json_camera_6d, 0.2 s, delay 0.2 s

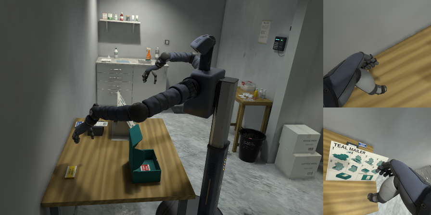R -91 -195 1852, -7 94 33, -95 -17 27, 67, tips 14 6 124, 21 88 125, 4 88 126, -12 88 121, -27 90 109. L -454 182 1462, 4 79 61, 99 -9 5, 67, tips 15 -6 125, 21 -88 126, 4 -88 125, -13 -89 122, -28 -90 109. Base. Camera 861, 8 -94 -34
{"right": {"position": [-0.091, -0.195, 1.852], "rotation": [-0.314, 0.297, -0.902, -0.947, -0.170, 0.274], "gripper": 0.067, "thumb": [0.014, 0.006, 0.124], "index": [0.021, 0.088, 0.125], "middle": [0.004, 0.088, 0.126], "ring": [-0.012, 0.088, 0.121], "little": [-0.027, 0.090, 0.109]}, "left": {"position": [-0.454, 0.182, 1.462], "rotation": [-0.097, -0.607, 0.789, 0.994, -0.092, 0.051], "gripper": 0.067, "thumb": [0.015, -0.006, 0.125], "index": [0.021, -0.088, 0.126], "middle": [0.004, -0.088, 0.125], "ring": [-0.013, -0.089, 0.122], "little": [-0.028, -0.090, 0.109]}, "base": [0.000, 0.000, 0.000]}

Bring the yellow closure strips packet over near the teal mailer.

{"right": {"position": [-0.091, -0.195, 1.852], "rotation": [-0.314, 0.297, -0.902, -0.947, -0.169, 0.275], "gripper": 0.067, "thumb": [0.015, 0.005, 0.124], "index": [0.021, 0.087, 0.125], "middle": [0.004, 0.088, 0.126], "ring": [-0.012, 0.088, 0.121], "little": [-0.027, 0.090, 0.109]}, "left": {"position": [-0.494, 0.256, 1.410], "rotation": [-0.141, -0.448, 0.883, 0.989, -0.028, 0.144], "gripper": 0.067, "thumb": [0.015, -0.006, 0.125], "index": [0.021, -0.088, 0.126], "middle": [0.004, -0.089, 0.126], "ring": [-0.013, -0.089, 0.122], "little": [-0.028, -0.091, 0.109]}, "base": [0.000, 0.000, -0.001]}
